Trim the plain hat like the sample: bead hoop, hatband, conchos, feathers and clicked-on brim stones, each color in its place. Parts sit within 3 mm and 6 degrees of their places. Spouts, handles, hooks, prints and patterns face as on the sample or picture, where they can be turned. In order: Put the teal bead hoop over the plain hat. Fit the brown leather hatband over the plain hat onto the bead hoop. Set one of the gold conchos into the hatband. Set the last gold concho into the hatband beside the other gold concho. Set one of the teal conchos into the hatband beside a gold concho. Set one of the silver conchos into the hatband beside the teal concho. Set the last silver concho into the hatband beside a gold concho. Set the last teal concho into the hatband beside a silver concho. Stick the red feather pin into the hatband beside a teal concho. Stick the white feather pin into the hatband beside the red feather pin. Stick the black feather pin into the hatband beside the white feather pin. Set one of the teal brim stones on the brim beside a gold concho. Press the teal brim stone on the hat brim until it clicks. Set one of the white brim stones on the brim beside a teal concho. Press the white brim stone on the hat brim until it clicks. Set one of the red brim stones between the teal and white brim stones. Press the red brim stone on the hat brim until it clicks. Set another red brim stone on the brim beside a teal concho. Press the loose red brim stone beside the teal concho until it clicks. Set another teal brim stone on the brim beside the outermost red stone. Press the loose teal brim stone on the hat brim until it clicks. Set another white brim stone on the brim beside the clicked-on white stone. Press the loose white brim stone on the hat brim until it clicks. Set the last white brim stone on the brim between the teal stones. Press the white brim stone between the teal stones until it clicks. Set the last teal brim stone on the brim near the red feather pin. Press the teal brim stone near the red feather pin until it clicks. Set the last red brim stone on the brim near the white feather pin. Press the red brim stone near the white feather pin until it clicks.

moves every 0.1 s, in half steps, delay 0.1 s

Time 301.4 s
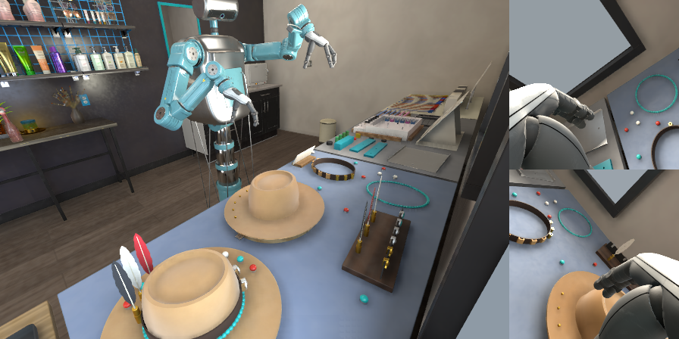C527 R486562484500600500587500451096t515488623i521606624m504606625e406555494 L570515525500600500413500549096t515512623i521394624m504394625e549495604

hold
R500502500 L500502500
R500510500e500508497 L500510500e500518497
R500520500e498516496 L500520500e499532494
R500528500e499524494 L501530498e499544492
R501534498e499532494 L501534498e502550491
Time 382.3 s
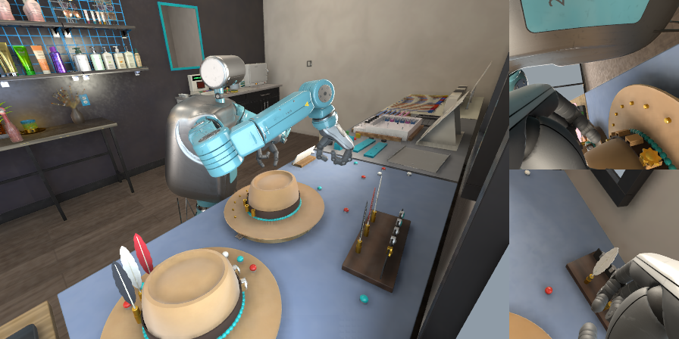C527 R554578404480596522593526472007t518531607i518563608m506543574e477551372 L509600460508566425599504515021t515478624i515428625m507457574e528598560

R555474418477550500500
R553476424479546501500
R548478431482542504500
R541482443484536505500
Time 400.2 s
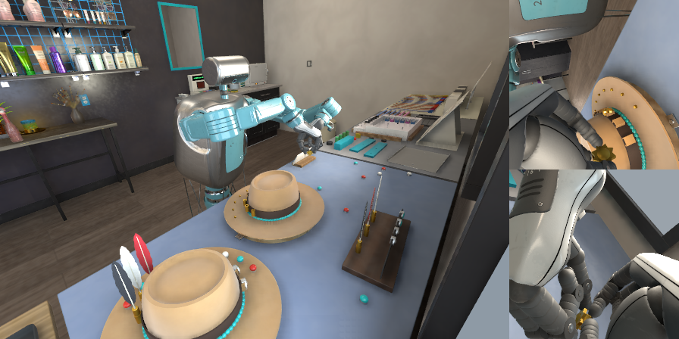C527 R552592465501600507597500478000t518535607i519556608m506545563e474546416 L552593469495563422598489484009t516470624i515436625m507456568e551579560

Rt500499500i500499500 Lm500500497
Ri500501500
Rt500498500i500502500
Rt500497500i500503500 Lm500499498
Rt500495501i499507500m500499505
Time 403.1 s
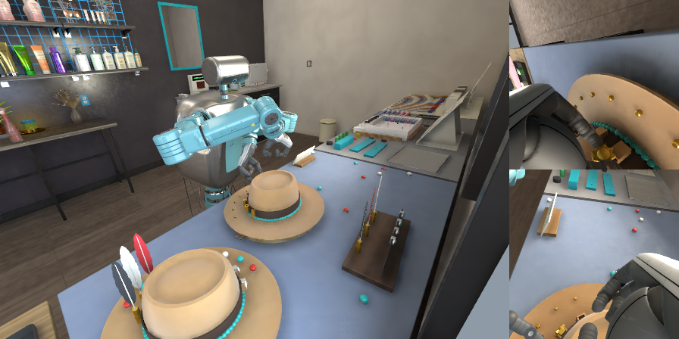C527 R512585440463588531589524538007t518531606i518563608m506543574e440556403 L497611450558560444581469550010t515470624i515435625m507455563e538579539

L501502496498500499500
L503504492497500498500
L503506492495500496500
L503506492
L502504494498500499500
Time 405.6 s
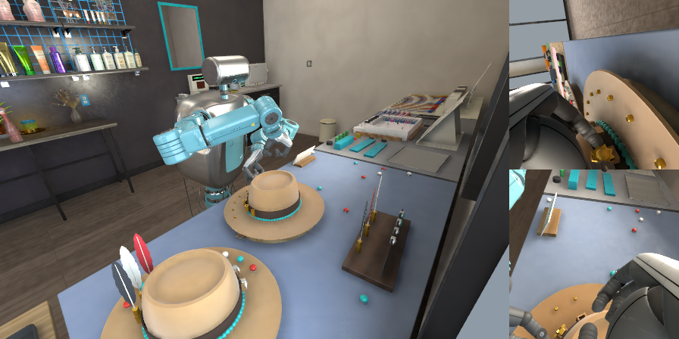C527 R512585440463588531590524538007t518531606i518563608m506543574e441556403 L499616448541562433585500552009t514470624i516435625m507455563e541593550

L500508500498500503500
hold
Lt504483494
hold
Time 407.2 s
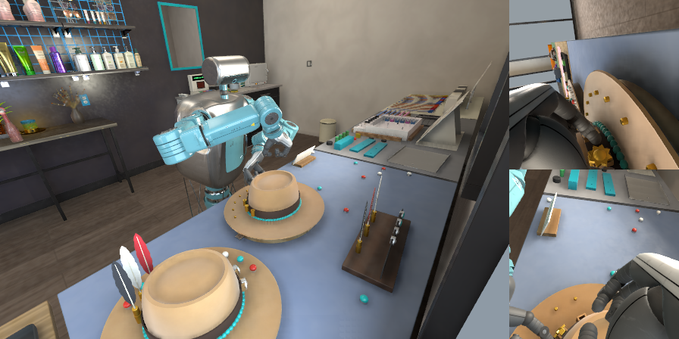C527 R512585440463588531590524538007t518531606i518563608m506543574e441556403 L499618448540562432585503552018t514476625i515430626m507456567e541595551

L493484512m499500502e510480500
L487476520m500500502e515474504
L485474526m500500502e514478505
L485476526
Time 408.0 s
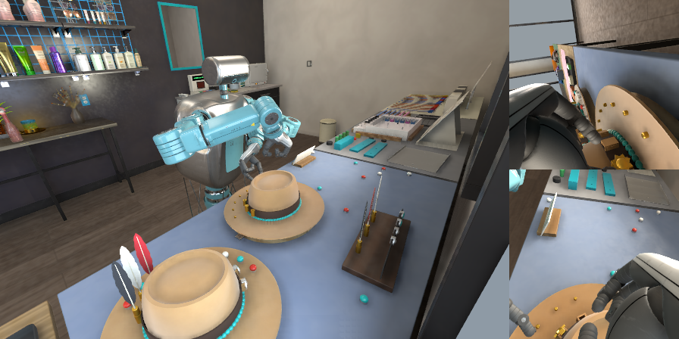C527 R512585440463588531590524538007t518531606i518563608m506543574e440556403 L495611455540562432585503552019t515476624i515430626m506456574e544590552

hold
R500500493500508500500 L507498508503496502500t500502500i500499500
R502498481498516499500 L515492517506490505500
R501496468500526497500 L528486526510484507500
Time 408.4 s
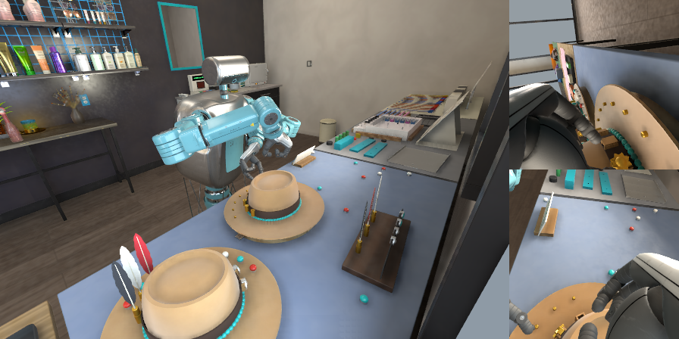C527 R512585439465588533591524534007t518531606i518563608m506543574e440556403 L496610456540564434584503554020t515477624i515429626m506456574e544590553

R504496458498536496500 L539480537513478510500
R504494448496546495500 L551474549516472512500
R506492442496552495500 L562468557519466515500
R506492439495554496500 L572464565521460521500
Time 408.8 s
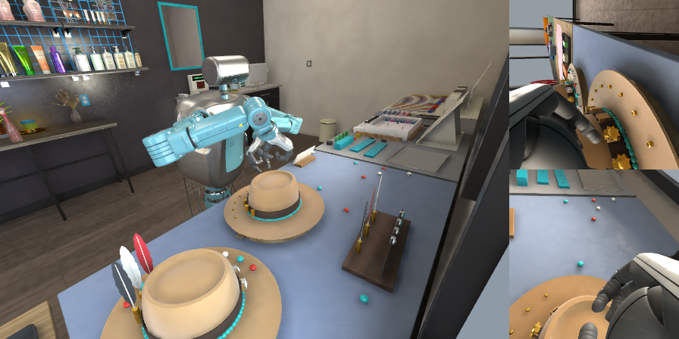C527 R514584430478589540597521507007t518531606i518563608m506543574e433557403 L506606465545573449573503568021t515478624i515429626m506456574e547587557

R507492438494556495500 L576462568522458524500
R506492439494556495500 L578462572519456527500
R506492439495556496500 L580460573517456528500
R506494439494556498500 L583462573515456529500
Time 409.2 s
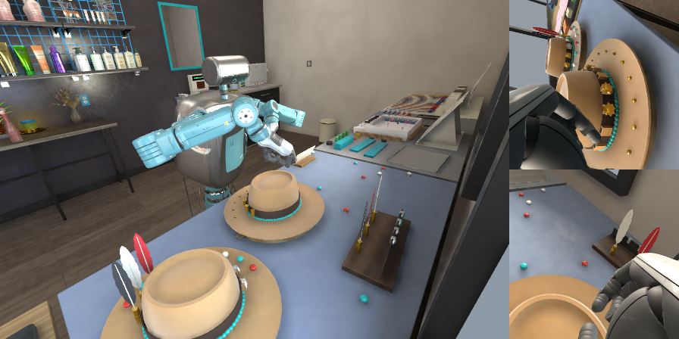C527 R516583417497591541592518466007t518531606i518563608m506543574e426557403 L522599481542587474548503588021t515478624i515429626m506456574e553582567

R506494439493556500500 L583462573513456530500
R508492440493554500500 L583462573510456530500
R509492442493554500500 L583462576509456532500
R508494443492556501500 L583464576506456532500
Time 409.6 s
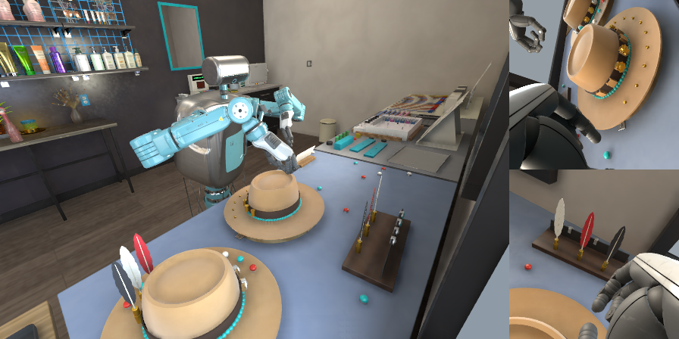C527 R518581403514593535571515431007t518531606i518563608m506543574e424557404 L539591498527596493517502598021t515478624i515429626m506456574e557577581

R508492443492556501500e517488498 L583464576503456532500
R509492442492556501500e522484497 L583464576500456530500
R509492442493556502500 L583466579497456530500
R509494442495556504500 L583466579494456531500e491486571
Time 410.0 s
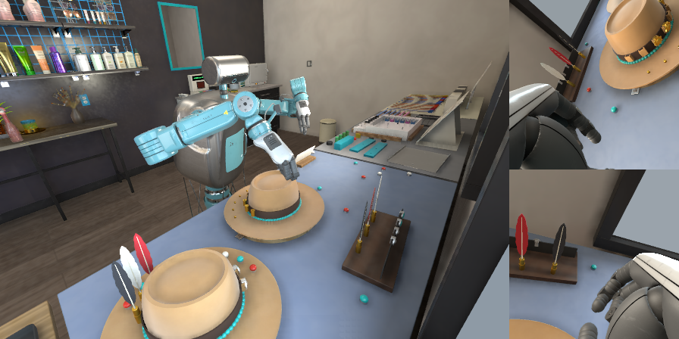C527 R520580390525594522537511408007t518531606i518563608m506543574e428555403 L556583514504600499484501599021t515478624i515429626m506456574e557575596

R510494444495556504500 L583464579491456531500
R510494444494556505500 L581464579490458530500
R511494443494554505500 L581468579488458529500
R511494443494554505500 L576470575486460525500
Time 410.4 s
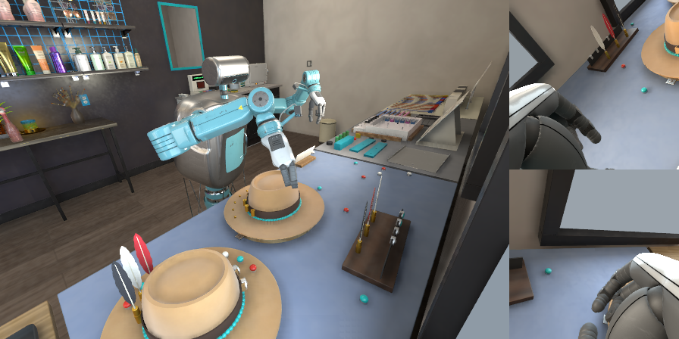C527 R522578378528596507497508400007t518531606i518563608m506543574e438552403 L572575531482598490454501589021t515478624i515429626m506456574e555572611

R511494443495556506500e568480514 L568472569486462522500
R514494442495556506500e577474521 L555476557487470518500
R512492444496554505500 L544482544489476512500
R510492450496548505500 L531488531492482507500
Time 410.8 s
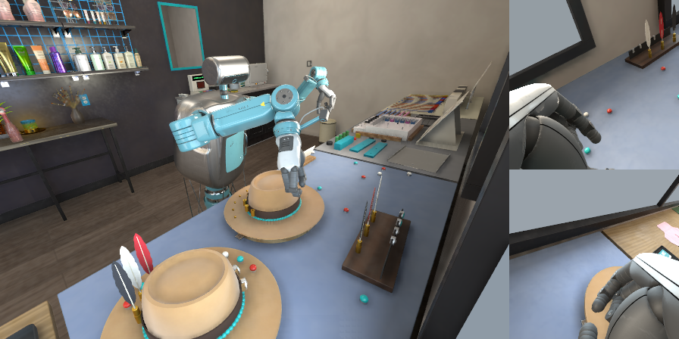C527 R524577365524597493457505410007t518531606i518563608m506543574e452548406 L586570544472592474433500574021t515478624i515429626m506456574e551571619

R509496459498540506500 L521492521495488506500
R509498469499528504500 L510496510
R505500481499518502500
R500498490
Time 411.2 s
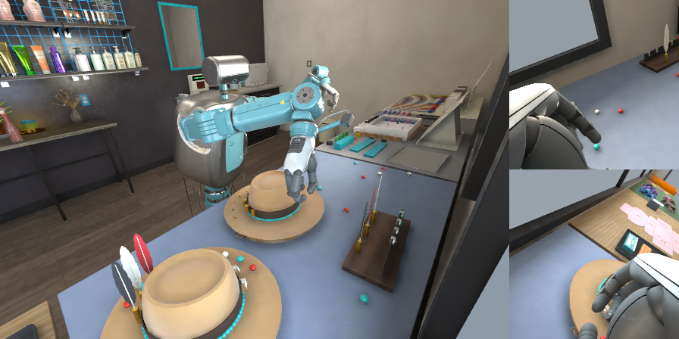C527 R526576356518597487435502424007t518531606i518563608m506543574e469546413 L590568547470590469428500569021t515478624i515429626m506456574e550571622

hold
hold
hold
B502502500
B508508500
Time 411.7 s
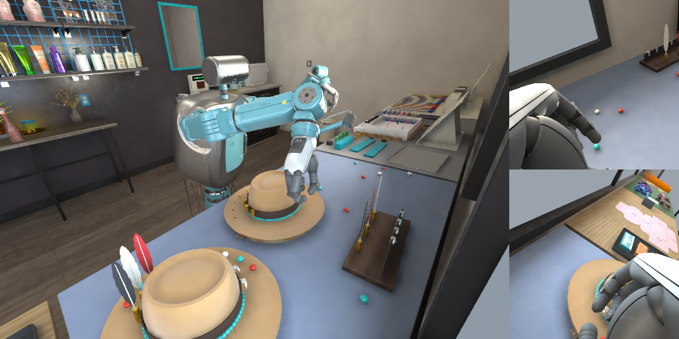C527 R526575356518597486433502426007t518531606i518563608m506543574e471546414 L589568547471591469428500569021t515478624i515429626m506456574e550571622

B515515500
R506502502 B523523500
B529530500
B535536500
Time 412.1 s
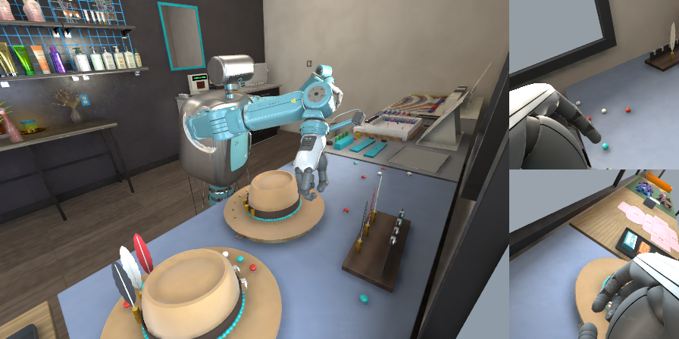C527 R534576359518597486433502426007t518531606i518563608m506543574e479546417 L597568550471591470428500569021t515478624i515429626m506456574e559571625

B539541500
B542544500
B544546500
B545546501
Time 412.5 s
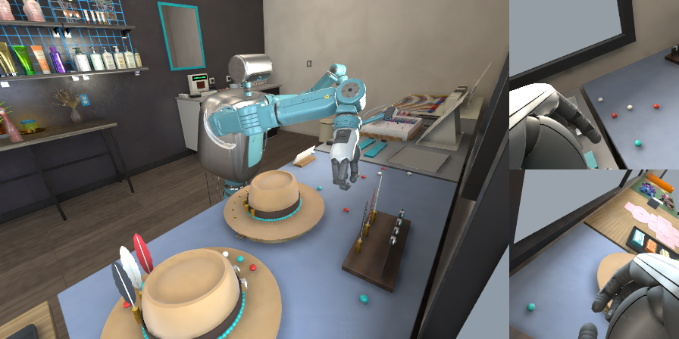C527 R557576368518597486433502426007t518531606i518563608m506543574e502546427 L620568560471591470428500569021t515478624i515429626m506456574e581571634

B543544501
B540541500
R498500499500502500500 B537538500
B532533500
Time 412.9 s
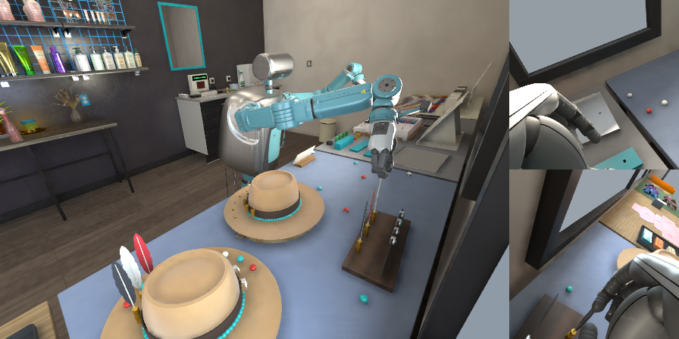C527 R583576379518597486433502425007t518531606i518563608m506543574e528546438 L646568571470591469428500569021t515478624i515429626m506456574e607571645

R500500500 B526526500
B519519500
B511512500
hold
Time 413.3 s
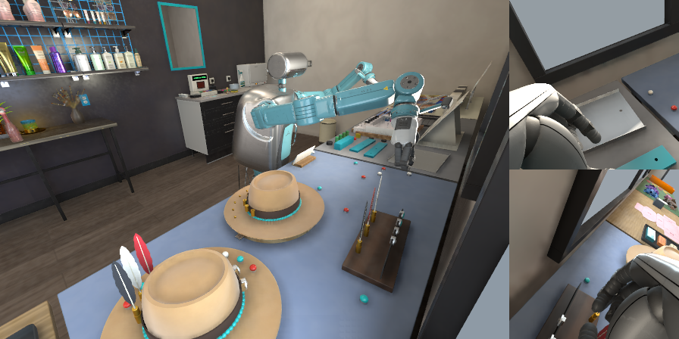C527 R599576386518597486433502426007t518531606i518563608m506543574e544546444 L662568578470590469428500569021t515478624i515429626m506456574e623570652

hold
hold
hold
hold
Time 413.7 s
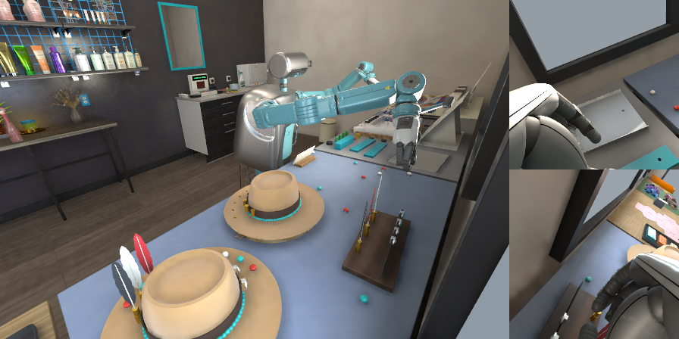C527 R600576386518597486433502426007t518531606i518563608m506543574e545546445 L663568578471591469428500569021t515478624i515429626m506456574e624570652

hold
hold
R500514500
R500532500
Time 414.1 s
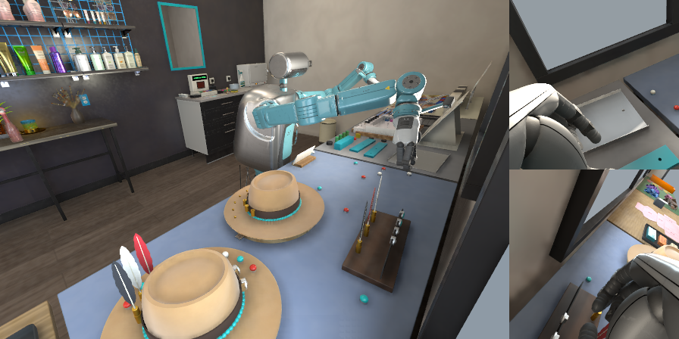C527 R600576386518597486433502426007t518531606i518563608m506543574e545546445 L663568578471591469428500569021t515478624i515429626m506456574e624571652

R501556498
R503574500
R503592500
R503602500
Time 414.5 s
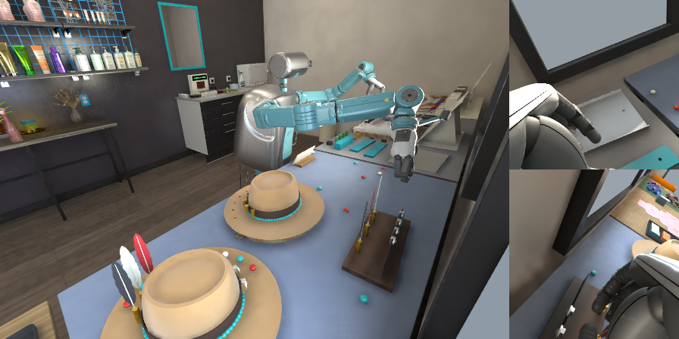C527 R600586386518597486433502426007t518531606i518563608m506543574e543551443 L663568578471591469428500569021t515478624i515429626m506456574e624571652

R502596497
R501582498e501530496
R502558501
R502538501
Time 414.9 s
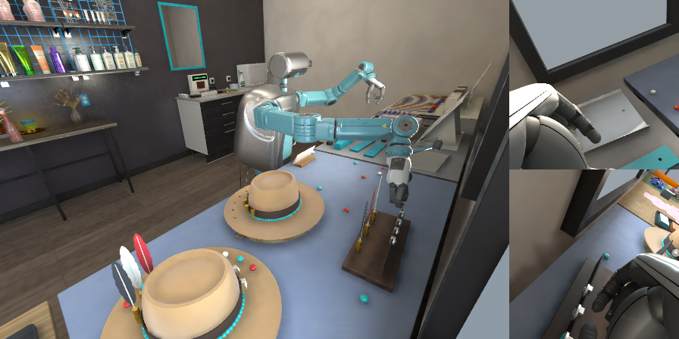C527 R601606386518597486433502426007t518531606i518563608m506543574e542560441 L663568578471591469428500569021t515478624i515429626m506456574e624571652

R501518498
hold
hold
hold
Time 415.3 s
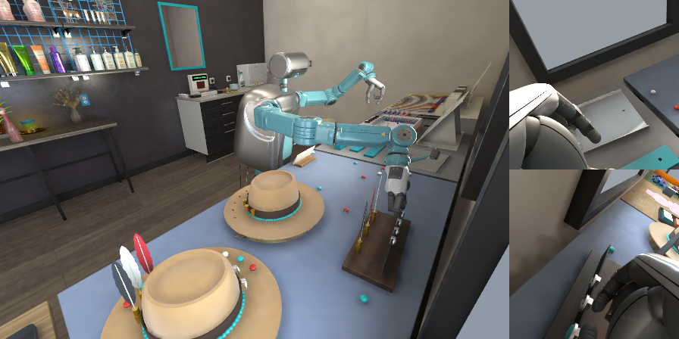C527 R601611386518597486433502426007t518531606i518563608m506543574e543562441 L663568578471591469428500569021t515478624i515429626m506456574e624571652

R499514502
R499528502
R499534502500498500500
R502530501
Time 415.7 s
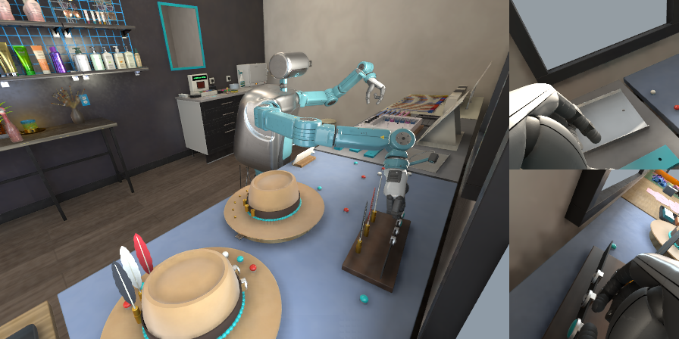C527 R601615386518597486433502426007t518531606i518563608m506543574e543563441 L663568578471591469428500569021t515478624i515429626m506456574e624571652

R500524500
R500516500
R500510500
hold
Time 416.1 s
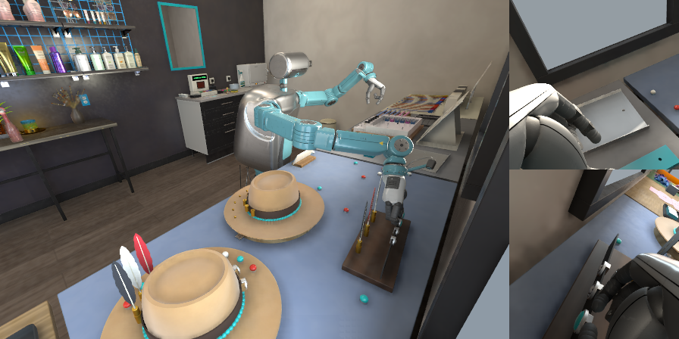C527 R601620386518597486433502425007t518531606i518563608m506543574e542566441 L663568578471591469428500569021t515478624i515429626m506456574e624571652

hold
Rt500505500i501495500
hold
Ri500495500
Ri500495500
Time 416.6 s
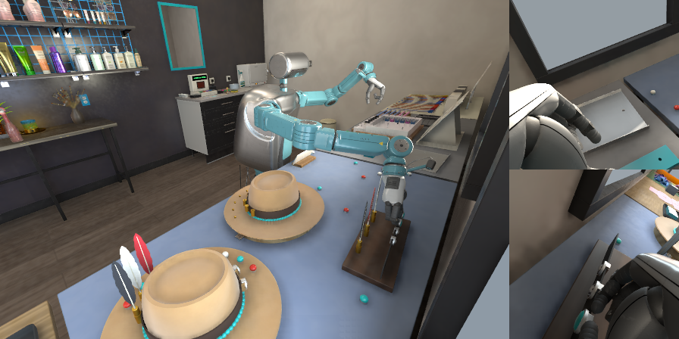C527 R601620386518597486433502425002t518534606i519560608m506543574e542566441 L663568578471591469428500569021t515478624i515429626m506456574e624571652

Rt500501500i500495500
Rt500502500i500501500
Rt500498500i500499500
Rt500500499i501497499m500500499
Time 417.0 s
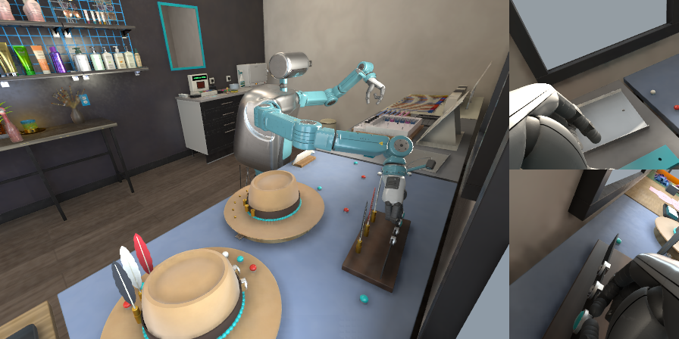C527 R601620386518597486433502425000t518536606i518557608m506543574e542566441 L663568578471591469428500569021t515478624i515429626m506456574e624571652

Rt500501498i501496498m500500497
Rt500502499
R500496500t500503499i500496499m500500497
R500488500t500504499i500496499m500500497
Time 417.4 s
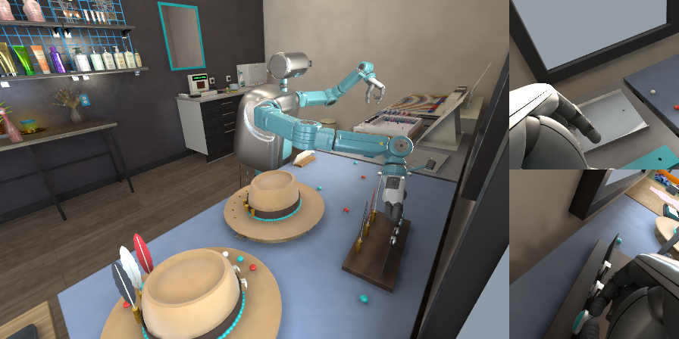C527 R601620386518597486433502425000t518535605i519556607m506543572e542566441 L663568578471591469428500569021t515478624i515429626m506456574e624571652

R500482500i501495498m500500497
R500480500t501506498i501494497m500500497
R498474499
R498466499t501507497m500500497
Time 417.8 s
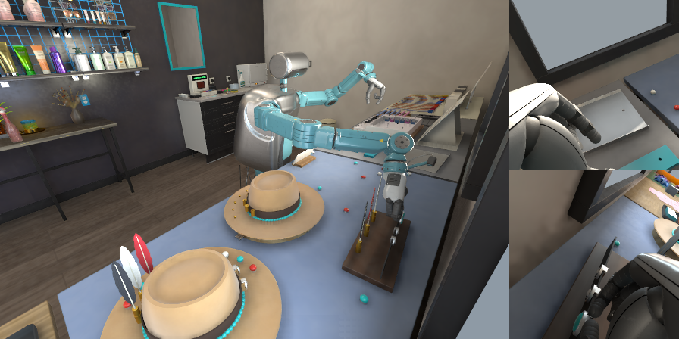C527 R601617386518597486434502425000t517535606i519555608m507543568e542565441 L663568578471591469428500569021t515478624i515429626m506456574e624571652

R500448500
R500426500
R501404498m500501498e505450506
R500390500
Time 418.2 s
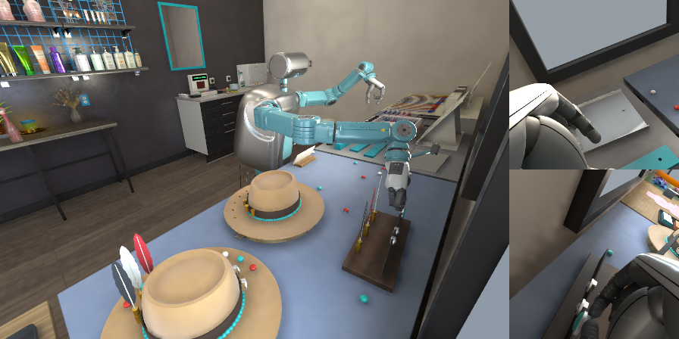C527 R601606386518597486433502425000t518535607i519555608m507543565e542560441 L663568578471591469428500569021t515478624i515429626m506456574e624571652

R500380500
R502380501
R502388501
R499402502
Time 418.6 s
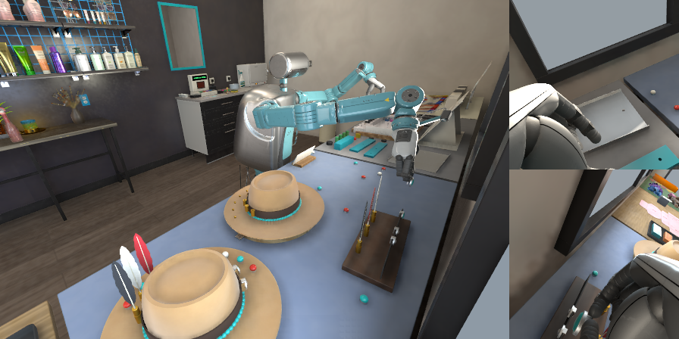C527 R601581386518597487434502425000t518535607i519555608m507544564e545548444 L663568578471591469428500569021t515478624i515429626m506456574e624570652

R500424500
R500450500
R500472500
R500488500
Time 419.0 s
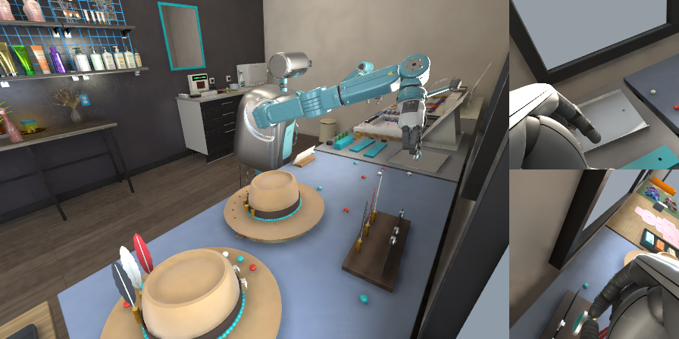C527 R601564386518597487434502425000t518535607i519555608m507544564e551540451 L663568578471591469428500569021t515478624i515429626m506456574e624570652

hold
R501500498
hold
hold
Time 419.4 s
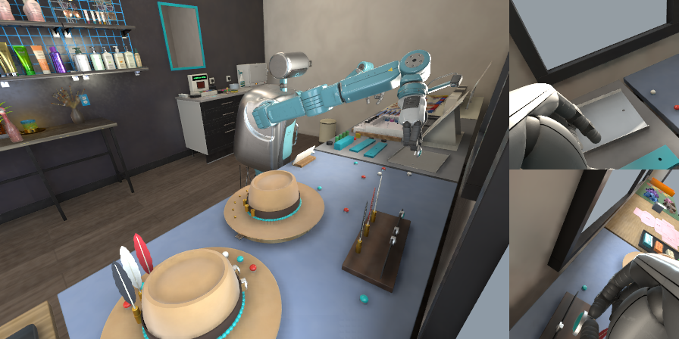C527 R601563386518597486433502425000t518535607i519555608m507544564e552539452 L663568578471591469428500569021t515478624i515429626m506456574e624571652

hold
B500500497
B500500487
B501500473
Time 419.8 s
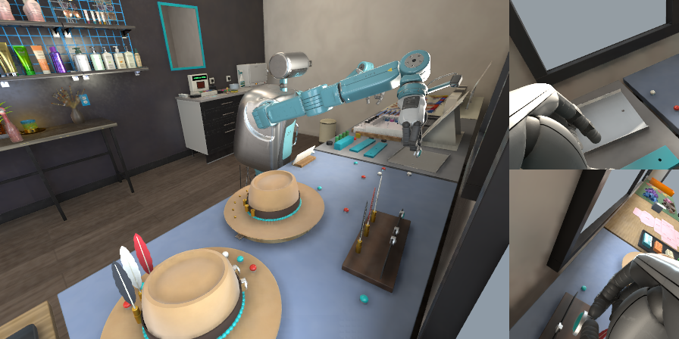C527 R600563386518597486433502426000t518535607i519555608m507544564e552539452 L664568577470591470428500570021t515478624i515429626m506456574e625570652

B501500459
B502500447
B502500439
B502500433
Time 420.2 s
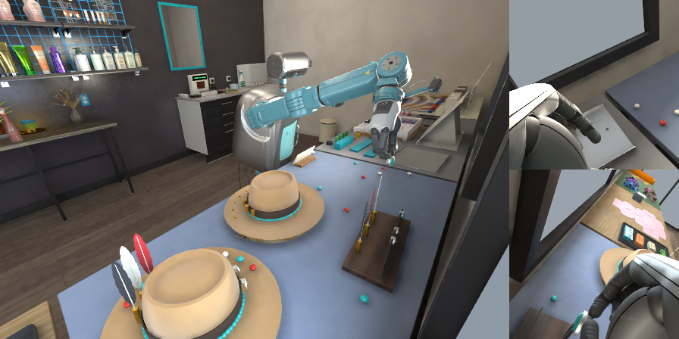C527 R573563374516597484423502436000t518535607i519555608m507544564e538539447 L663568555466591474439500579021t515478624i515429626m506456574e633571637

B502500429
B502500429
B502500433
B502500439
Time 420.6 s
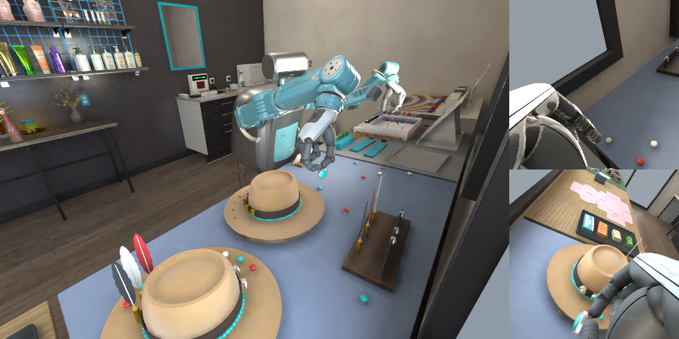C527 R529563364512597481411502454000t518535607i519555608m507544564e510539443 L656568521461591482457500590021t515478624i515429626m506456574e645570608

B502500447
B501500457
B501500470
B500501485
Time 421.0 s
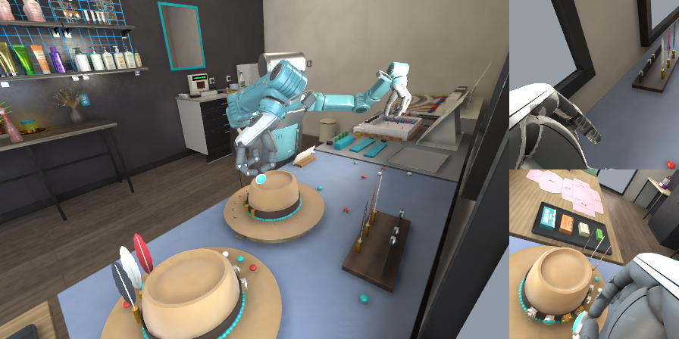C527 R497563363509597479405502468000t518535607i519555608m507544564e489539444 L646568499459591488472500596021t515478624i515429626m506456574e649570585

hold
hold
hold
hold
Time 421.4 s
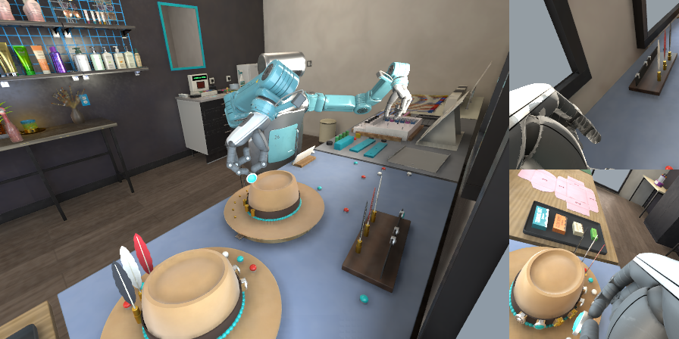C527 R494563364509597479405502470000t518535607i519555608m507544564e486539445 L646568498459591489473500596021t515478624i515429626m506456574e650570581

hold
hold
R507502508500494500500 L492502497500506497500
R514506518498486499500 L482504491502514494500
R521510531497478498500 L468504486503524490500
